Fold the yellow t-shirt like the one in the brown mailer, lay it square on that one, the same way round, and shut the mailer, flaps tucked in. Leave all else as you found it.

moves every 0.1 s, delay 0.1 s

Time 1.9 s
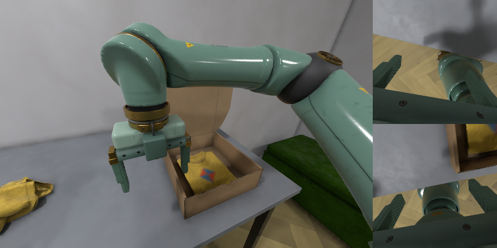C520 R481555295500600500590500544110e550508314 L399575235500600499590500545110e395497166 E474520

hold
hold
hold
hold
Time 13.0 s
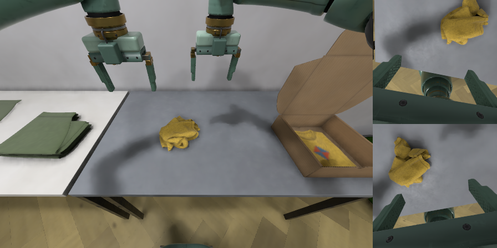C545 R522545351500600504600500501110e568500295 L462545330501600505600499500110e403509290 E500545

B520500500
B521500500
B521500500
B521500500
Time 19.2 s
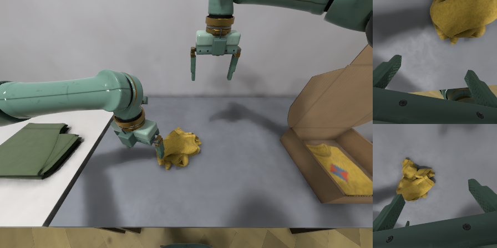C545 R522545351500600504600500501110e568500294 L467588306501600500594499466110e395535291 E500545

hold
L500499499500500501500
hold
R498501499500500501500
R494503498499500503500
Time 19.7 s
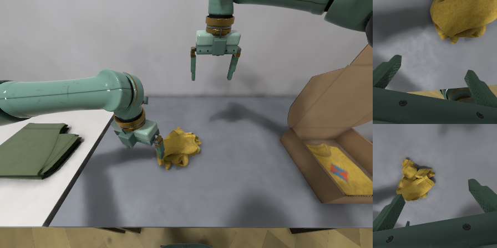C545 R521546351499600504600501501110e568500294 L467588306500600500594500466110e396535291 E500545

R489505498499501506500
R484507497498502508500e502504501
R479509495498502511500e502504503
R474510494497503514500e504507504
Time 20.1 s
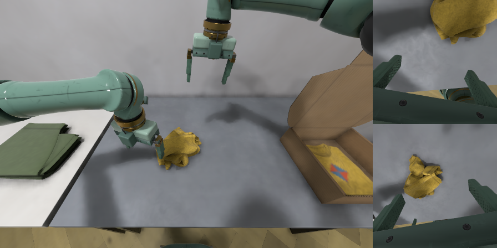C545 R514549350486599501599514498110e568502295 L467588306500600500594500466110e396535291 E500545

R469510492495504517500e505509504
R465509491494506519500e505509504
R460506490492508521500e506512504
R457502489490511524500e506512505
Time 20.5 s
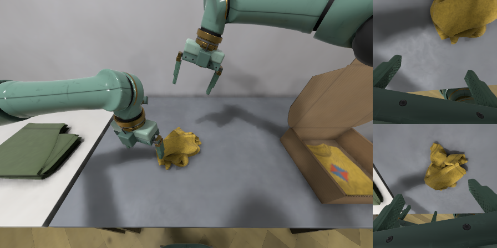C545 R501552347463593495593536488110e570506297 L467588306500600500594500466110e396535291 E500545

R455498488487514526500e509514504
R454492489484517528500e509516505
R455487491481520529500e511517505
R458481495476523530500e511517504
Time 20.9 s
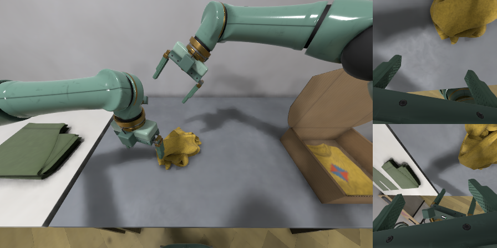C545 R480549343426566490562563453110e573511299 L467587306500600500594500466110e396535291 E500545

R463476500472525531500e510519505
R469475507468528530500e510521505
R477476516463530529500e510521504
R486480523459532527500e510520503
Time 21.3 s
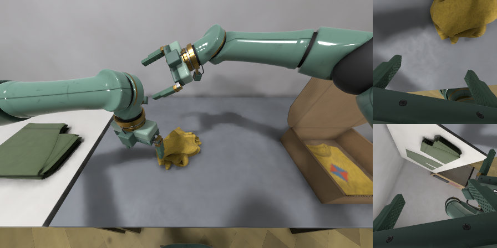C545 R469540346405532500517549415110e576519301 L467588306500600500594500466110e396535291 E500545

R495488529455533526500e510522503
R503498533453533524500e510522502
R509511535452533520500
R514523533452533516500
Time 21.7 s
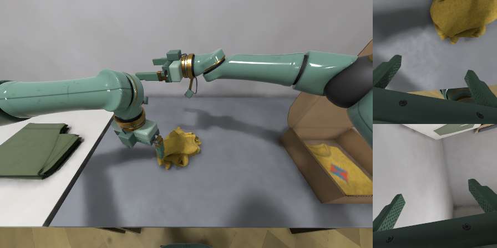C545 R469539360406510532466482408110e580527302 L467588306500600500594500466110e396535291 E500545

R517534528453533513500
R519545519455532508500e500516502
R519553509456531503500e498514502
R520558497458528498500e496510502
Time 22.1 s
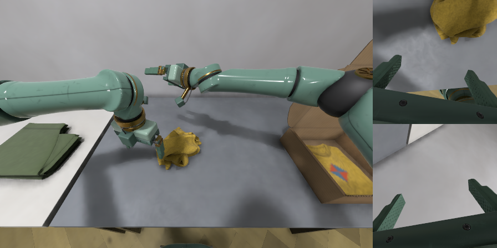C545 R477560368428535560439427469110e580532302 L467588306500600500594500466110e396535291 E500545

R521558487461526495500e494506502
R525554479463525493500e493503502
R529548474464525491500e495502501
R533540472465525491500e497501501
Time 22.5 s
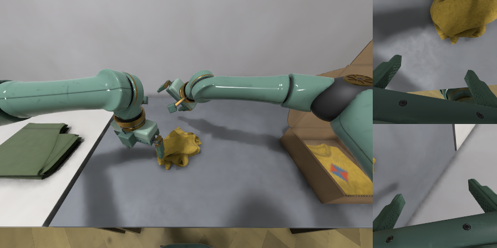C545 R488582360454572553433433532110e579535303 L467588306500600500594500466110e396535291 E500545

R536532472467526491500e497500501
R539524474470528491500e500498500
R541514476473529492500e502497499
R540507478475529493500e506497498
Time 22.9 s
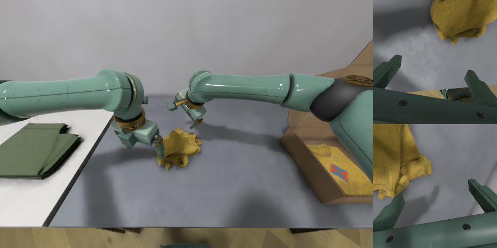C545 R504591350480593531450463578110e580535303 L467588306500600500594500466110e396535291 E500545

R538502482478528494500e505497499
R534498485482526494500e505497499
R529495487485523494500e503496499
R525494489488519495500e505497498
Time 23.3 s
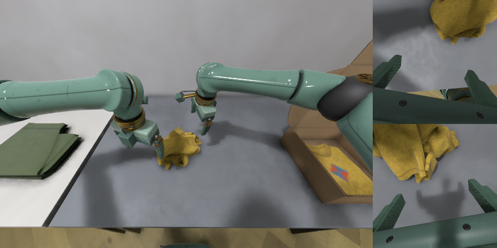C545 R516590344493599513477486596110e582534302 L467588306500600500594500466110e396535291 E500545

R520494491491516496500e504498499
R516494493492513496500e503498499
R512495495494510497500e502498499
R509496496496507498500e500498500
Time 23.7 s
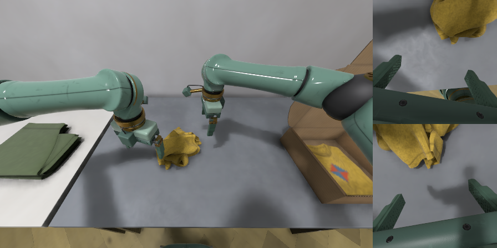C545 R523588341499600501497499600110e584533301 L467588306500600500594500466110e396535291 E500545

R505498497498504499500
R502499499
hold
hold
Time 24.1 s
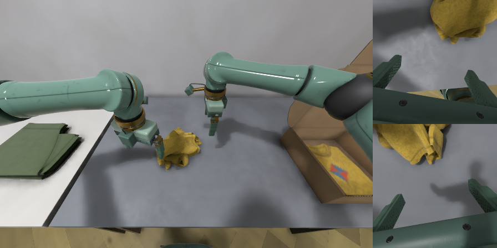C545 R524588341500600500499500600110e584533301 L467588306500600500594500466110e396535291 E500545

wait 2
R497514500500500500484 L506514503500500500488
R494528500500500500467 L513529506500500500477
R492536500 L516536508
R492535501500500500484 L515535508500499500488
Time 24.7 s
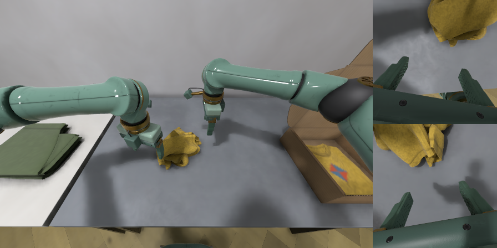C545 R522597341500600500499500600077e582538302 L471597308499600499594500466087e400541294 E500545

R491535500 L515535507
R492534500 L514535506501500499500
R494529499 L510530504
R496523499 L504524501
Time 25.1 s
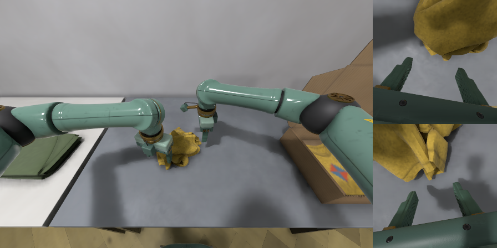C545 R519612341500600499499501600061e578547302 L476611311500600500594500466075e406551296 E500545

R496519499 L500521500
R496518499 L500519499
R496514500 L500514499
R497509499 L500509500
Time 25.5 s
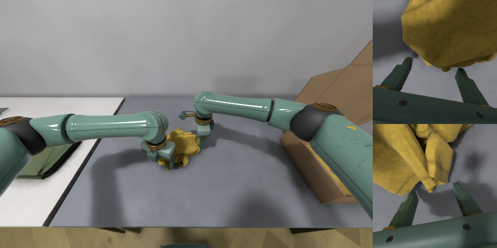C545 R517619341500600500499500600061e576552302 L477619311500600500594500466075e406556295 E500545

R497505499 L500506500
R496504499 L500505499
R497503500
hold
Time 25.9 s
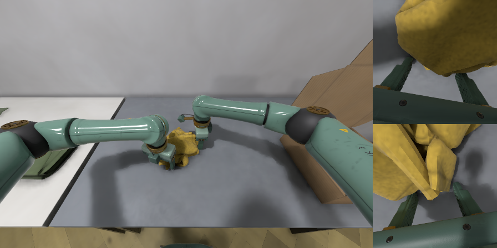C545 R516621341500600500499500600061e575553302 L476621311500600500594500466075e406558295 E500545

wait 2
L500500500
R500501499 L500501500
R499502499 L500502500
R499503499 L500503499
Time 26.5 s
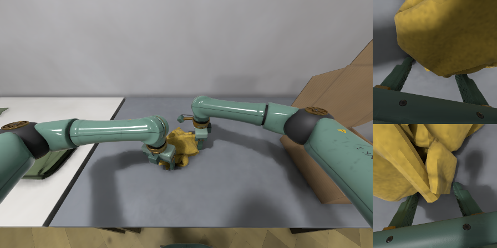C545 R516622341500600500499500600061e575554302 L476622311500600500594500466075e406558295 E500545

hold
R499503499
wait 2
R499505499 L500501500
R499506499 L500502500
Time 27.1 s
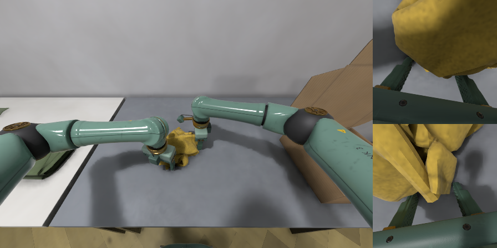C545 R516622342500600500499500600061e574554302 L476623311500600500594500466075e406559295 E500545

hold
hold
L500500501
hold
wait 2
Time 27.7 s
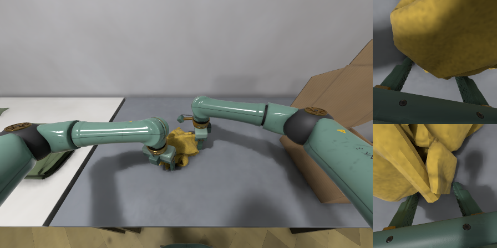C545 R516622342500600500499500600061e574554302 L476623311500600500594500466075e406559295 E500545

hold
L499500501
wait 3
R499503499500500500489 L500499501500500500485
R499501499500500500482 L500499501500500500477
R500500501 L500500500
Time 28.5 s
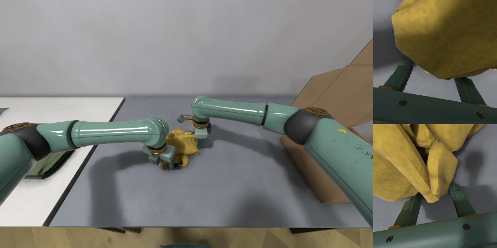C545 R516622342500600500499500600043e575554302 L476623311500600500594500466052e406559295 E500545

R500500500500500500497
R500500500500500500490
R500500499500500500505
R500500499500500500510
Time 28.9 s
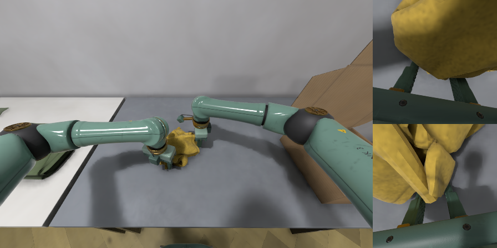C545 R516621341500600500499500600045e575554302 L476623311500600500594500466052e406559294 E500545

hold
R500500500500500500497
R500500500500500500490
hold
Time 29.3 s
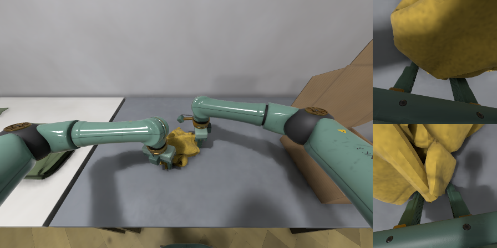C545 R516621341500600500499500600033e575554302 L476623311500600500594500466052e406559294 E500545

R500500500500500500510
hold
hold
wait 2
R500500499500500500490 L500500500500500500490
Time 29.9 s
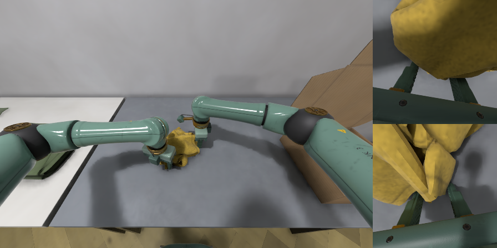C545 R516621342500600500499500600043e575554302 L476623311500600500594500466052e406559294 E500545

R500500499500500500490
R500500499500500500492 L500500499500500500497
hold
hold
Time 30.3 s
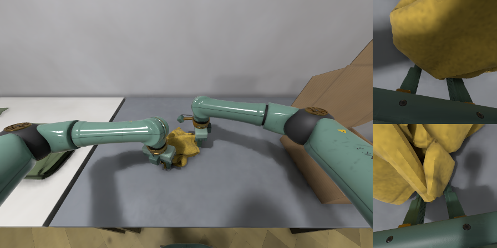C545 R516621341500600500499500600025e575554302 L476623311500600500594500466041e406559294 E500545

hold
R500500500500500500496 L500499500500500500490
L500499500500500500490
R500499500
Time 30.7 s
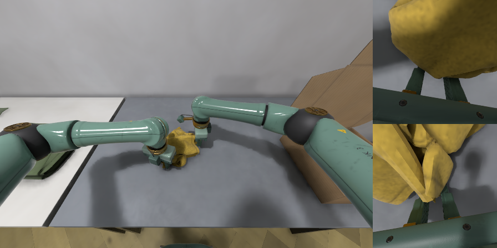C545 R516621341500600500499500600021e575554302 L476623311500600500594500466031e406559294 E500545

L500500499
hold
hold
R500500499500500500493 L500500500500500500490
L500500500500500500490
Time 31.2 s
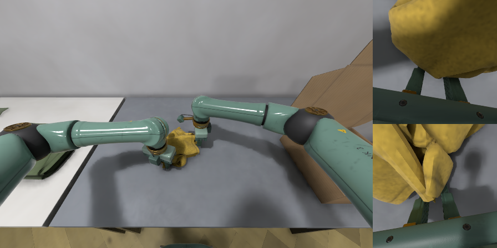C545 R516621341500600500499500600016e575554302 L476623311500600500594500466021e406559294 E500545

hold
R500499500 L500499500500500500504
hold
hold
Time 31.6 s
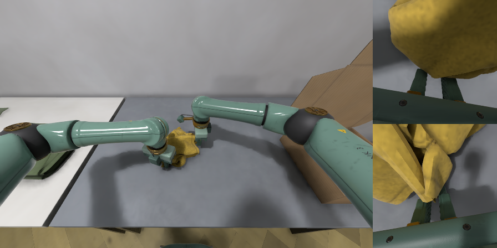C545 R516621341500600500499500600014e575554302 L476623311500600500594500466025e406559294 E500545

R500499499500500500496 L500500499500500500490
L500500499500500500490
hold
R500500500
R500500500500500500497 L500500500500500500493
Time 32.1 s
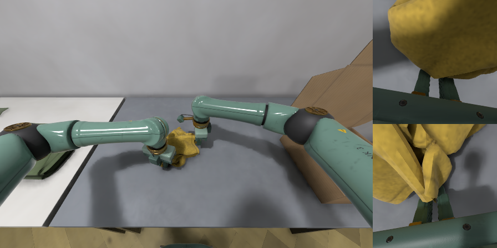C545 R516621341500600500500500600010e575554302 L476623311500600500594500466015e406559294 E500545

R500500500500500500497
R500499499
hold
hold
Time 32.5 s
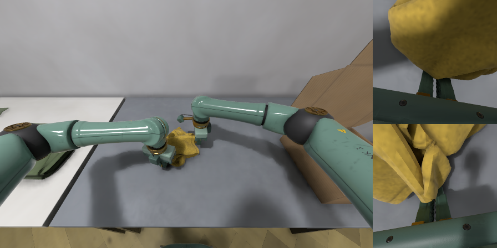C545 R516621341500600500500500600005e575554302 L476623311500600500594500466007e406559294 E500545

hold
R500500500500500500495
hold
hold
hold
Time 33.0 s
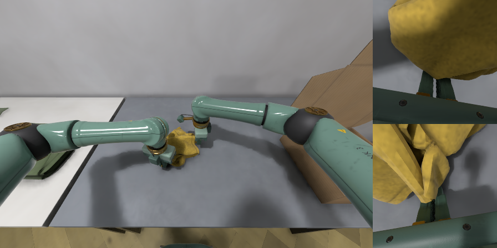C545 R516621341500600500499500600004e575554302 L476623311500600500594500466007e406559294 E500545

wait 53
L500499499
L501499498
hold
L500500499
hold
hold
R503492499 L497491499500502500500
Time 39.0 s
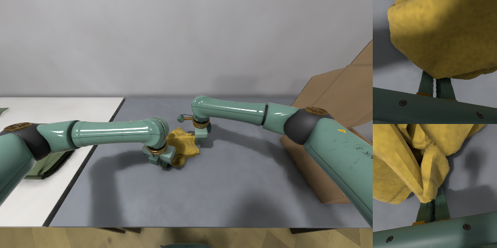C545 R516621341500600500499500600004e575554302 L476623311500600500594500466007e406559294 E500545

R505485498 L494483499500503500500
R505481497 L493478499500504500495
R505482497 L493479499500504500500
R506482498 L493479500500504500500
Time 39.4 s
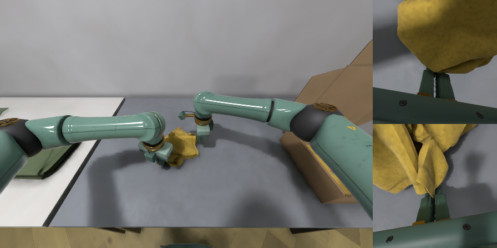C545 R518614341500600500500500600004e578550302 L473614311500600500592500461005e403554294 E500545

R506481498 L492479500500504500500
R507479497 L493477500500508500500
R508477495 L493476501500512501500
R509476494 L493476502500514501500
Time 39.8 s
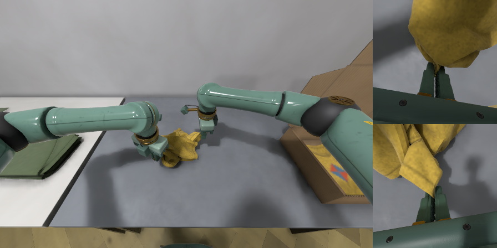C545 R521605339500600500499500600004e582544302 L470605311500600500586500449005e400548293 E500545

R510476494 L493476501500515500500
R510476493 L493476501500515500500
R510476493 L493476502500514500500
R510476494 L493476502500514500500
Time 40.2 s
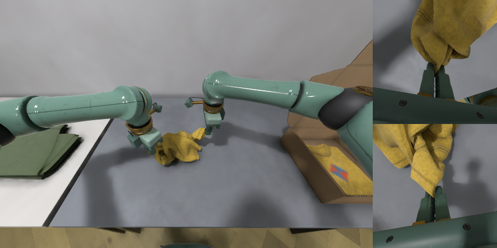C545 R525596337500600500499500600004e587538300 L468596312501600500575500434004e397542292 E500545

R510476494 L493476502500514501500
R509476494 L493476501500515501500
R509476494 L493476502500514500500e495492497
R508476493 L494476503500513500500
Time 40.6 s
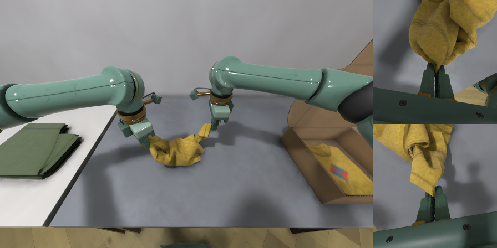C545 R529585334500600500499500600004e591531298 L464585313501600500558500419004e395537291 E500545

R507476492 L496476504500512500500
R507476492 L497476504500512501500
R508476492 L497476504500512500500
R507476491 L497476504500512500500
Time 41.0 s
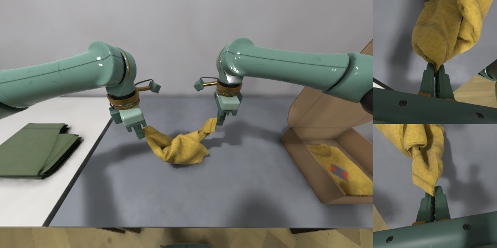C545 R532576331500600500499500600004e595525296 L463576315500600500545500411004e395532291 E500545

R506476491 L496476504500512500500
R507475491 L496476504500512500500
R507475491 L497476505500512500500
R507476492 L497476505501512501500
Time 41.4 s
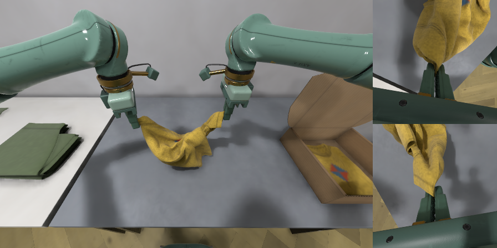C545 R535565327500600500499500600004e598518293 L461565318500600499527499404004e396527290 E500545

R507476492 L497475504501512501500
R507476491 L496476504500512500500
R507476491 L496476504500512500500
R507476492 L496476504500512500500
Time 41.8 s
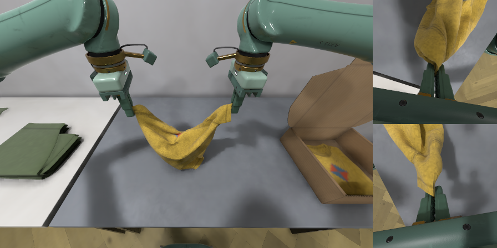C545 R537556324499600500499500600004e600512289 L460556319500600500512500401004e397521290 E500545

R507477492 L497477504500512500500
R504486495 L499486502500508500500e502489498
R501495498
L500499500
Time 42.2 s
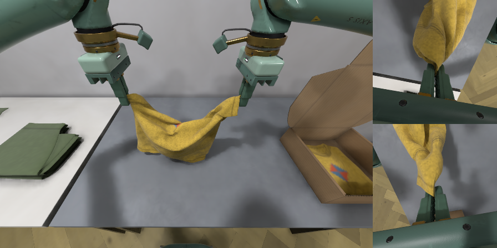C545 R539550322500600500499500600004e601508287 L459550321500600500500500400004e398517289 E500545

hold
R500499499
L500500499
hold
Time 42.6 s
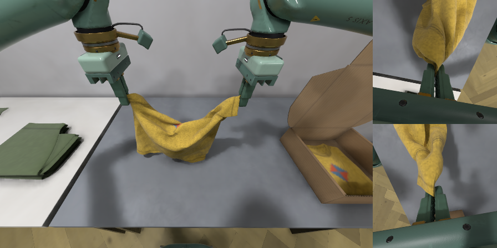C545 R539550322500600500499500600004e601508287 L459550321500600500501500400004e398517289 E500545

hold
hold
hold
hold
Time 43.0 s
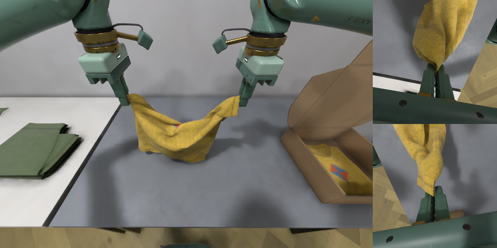C545 R539550322500600500499500600004e601508287 L459550321500600500501500400004e398517289 E500545

hold
hold
hold
hold
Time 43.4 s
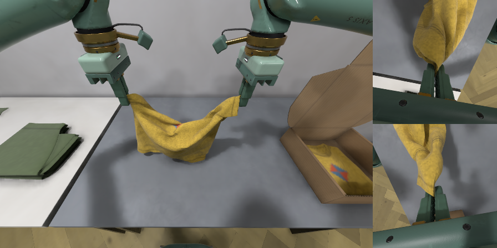C545 R539550322500600500499500600004e601508287 L459550321500600500501500400004e398517289 E500545

hold
hold
hold
hold
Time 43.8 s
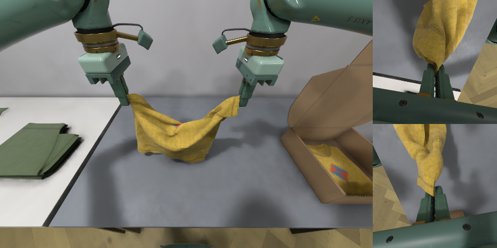C545 R539550322500600500499500600004e601508287 L459550321500600500501500400004e398517289 E500545

hold
hold
R502496509504501500500 L498495509504500500500
R503492519509501500500 L496492519509500500500
R504490523511500500500 L495490523511500500500
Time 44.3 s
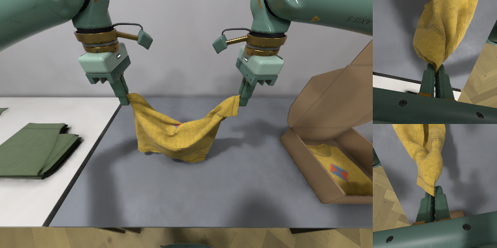C545 R540549326500600506500494600004e601508287 L458549325500600505501505400004e398517289 E500545

R504490523511500500500 L495490523511500500500
R504490523511500500500 L495490523511500500500
R504490523511500500500 L495490522511500500500
R504490523511500500500 L495490522511500501500
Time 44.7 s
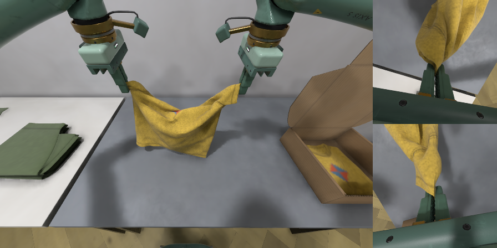C545 R542545335500598520500480598004e601509287 L456545335500598520501520402004e398519290 E500545

R504490523511500500500 L495490523511500501500
R504490522511500500500 L495490523511500500500
R504490522511500500500 L495490522512500500500e503511505
R504489522511500500500 L495489522512500500500e503513505
